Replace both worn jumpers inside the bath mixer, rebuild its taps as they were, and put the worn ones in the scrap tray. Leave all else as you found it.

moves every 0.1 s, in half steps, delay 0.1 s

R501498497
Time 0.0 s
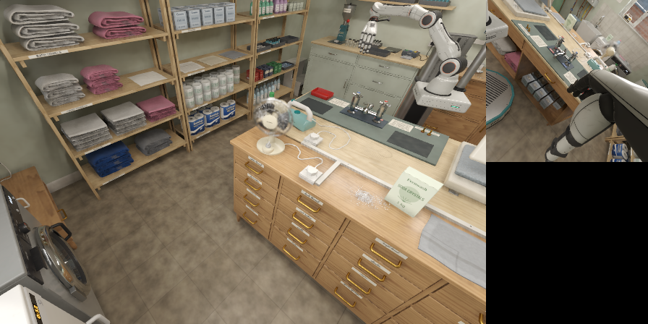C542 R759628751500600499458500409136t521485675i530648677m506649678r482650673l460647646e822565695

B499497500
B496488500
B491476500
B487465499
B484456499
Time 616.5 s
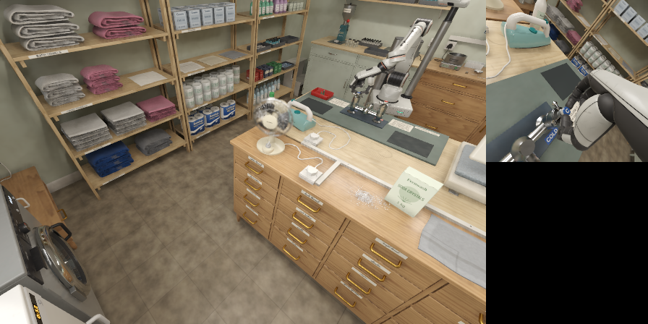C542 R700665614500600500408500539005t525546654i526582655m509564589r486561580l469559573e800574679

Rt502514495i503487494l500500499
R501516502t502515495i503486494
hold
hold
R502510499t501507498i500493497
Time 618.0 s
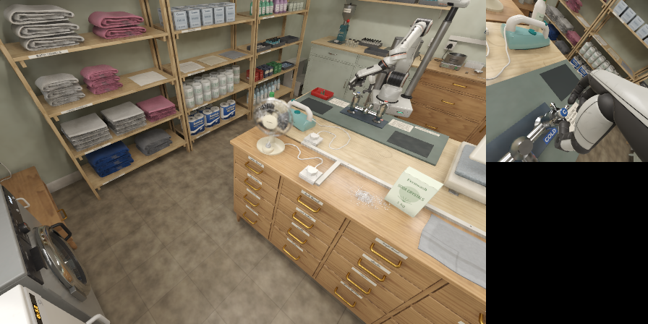C542 R700661614500600500408500539027t523532655i524600656m509563597r486559587l469556578e801574680

R519416520m500499506l501500502
R524412527m500500503r500500503l501500502
R526418528r500500503l500500502
R525428524m500500501r500500503l500500503
R521442520
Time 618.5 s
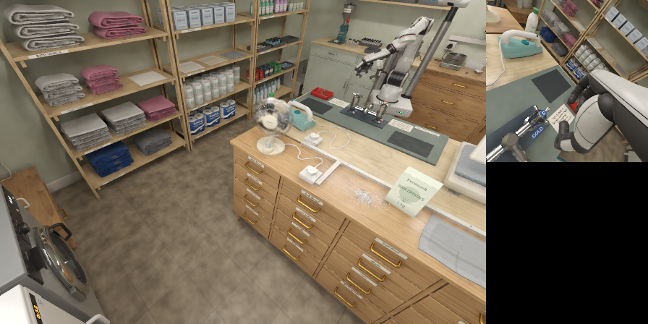C542 R706638620500600499408500539028t523532654i523601656m509562605r486558591l469556582e808573688

R515460516r500499502l501500502
R509474511
R504488505
R503496501
R500500500
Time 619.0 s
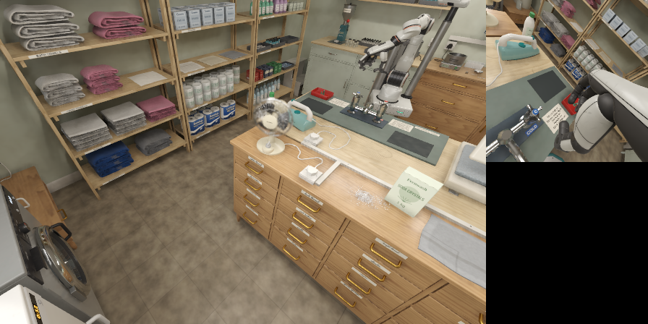C542 R709630623500600500408500539028t523532654i523601656m509562605r486557594l470556585e811573691

hold
hold
hold
hold
hold
hold
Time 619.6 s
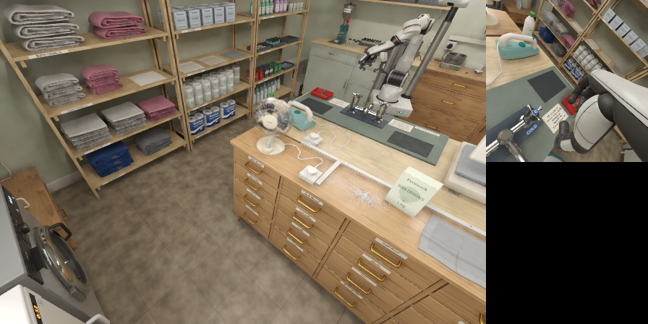C542 R708630623500600500408500539028t523532654i523601656m509562605r486557594l470556585e811573691

hold
hold
hold
hold
hold
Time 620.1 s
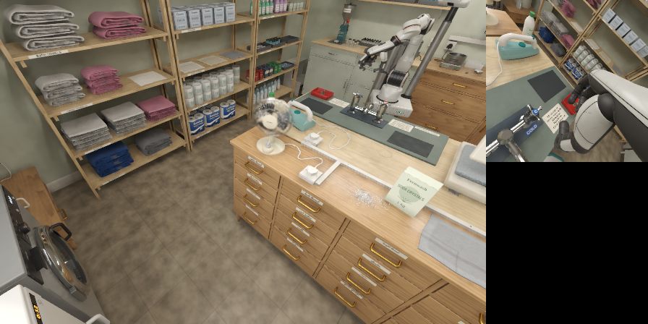C542 R708630623500600500408500539028t523532654i523601656m509562605r486557594l470556585e811573691

done
